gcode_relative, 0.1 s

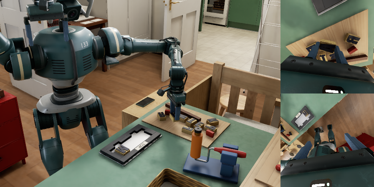R 317 -126 1328, 0 0 -100, 0 -100 0, 110. L 373 394 918, 2 0 -100, -98 21 -2, 49. Base. Camera 1369 -326 1627, -79 42 -44, 47 88 1

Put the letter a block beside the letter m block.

T2 G91 G1 X4.8 Y-24.0 Z4.0 A-0.3 B0.1 C3.3 S38.7
